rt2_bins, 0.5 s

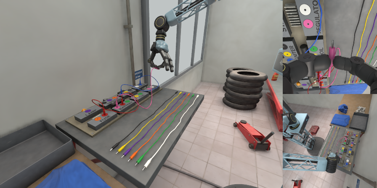R 683 -316 186, 2 34 -94, -96 27 8, 2, tips 0 -11 158, 30 95 176, 0 15 159, -30 95 176. Base. Camera 416 526 378, 39 -84 -39, -91 -40 -5

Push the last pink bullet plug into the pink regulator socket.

0 174 149 112 196 97 105 255 128 128 128 128 128 128 128 128 128 128 128 128 128 128 128
